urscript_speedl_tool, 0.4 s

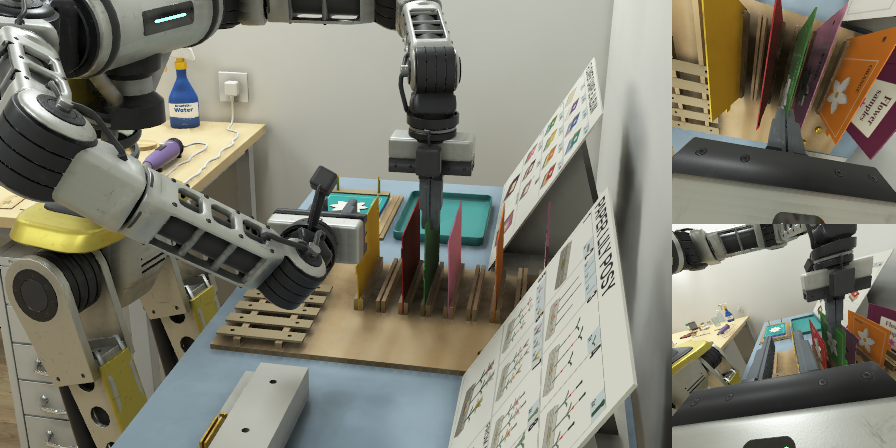R -5 401 1081, 24 0 97, 97 0 -24, 28. L 125 451 1166, 0 100 0, 97 0 -23, 0. Base. Camera 585, -1 36 93, 100 1 0

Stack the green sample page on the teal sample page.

speedl(in_tool([0.000, 0.000, 0.000, 0.00, 0.00, 0.00]), a=5) # right
rq_move(191) # right
speedl(in_tool([0.000, 0.000, -0.203, 0.00, 0.00, 0.00]), a=5) # left
rq_move(255) # left
set_base([0.000, 0.000, 0.000])
